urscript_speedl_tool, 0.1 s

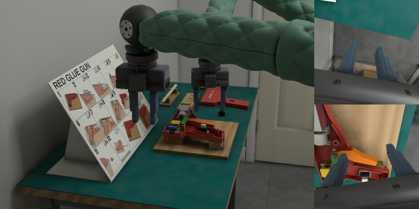R 146 493 1253, 0 100 0, 100 0 -5, 68. L -40 381 915, 0 100 0, 96 0 -28, 32. Base. Camera 594, -1 36 93, 100 3 0

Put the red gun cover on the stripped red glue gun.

speedl(in_tool([0.254, 0.119, 0.028, 0.00, -0.01, -1.15]), a=5) # right
rq_move(71) # right
speedl(in_tool([0.000, 0.000, 0.000, 0.00, 0.00, 0.00]), a=5) # left
rq_move(181) # left
set_base([0.000, 0.000, 0.01])
